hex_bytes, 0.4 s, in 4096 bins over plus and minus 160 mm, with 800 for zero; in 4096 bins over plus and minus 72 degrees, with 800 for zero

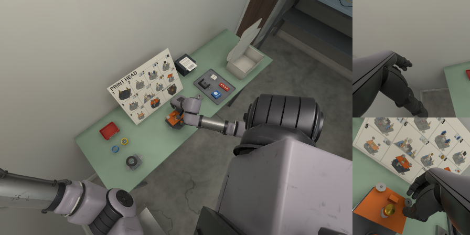R 4 824 390, 1 100 0, -63 1 78, 27, tips 15 26 125, 22 68 125, 5 68 125, -11 40 66, -27 38 59. L -465 415 -7, 0 100 0, 92 0 -40, 96, tips 15 12 123, 26 -105 124, 5 -106 125, -16 -106 122, -40 -102 103. Base. Head -66 68. Camera 1764, 0 93 38, 100 0 0

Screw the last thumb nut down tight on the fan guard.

7F77F583E802804339B76800800800800800800800800800800800800800800800800800800800800800000800800800800800800800800800800800800800800800800800800800800
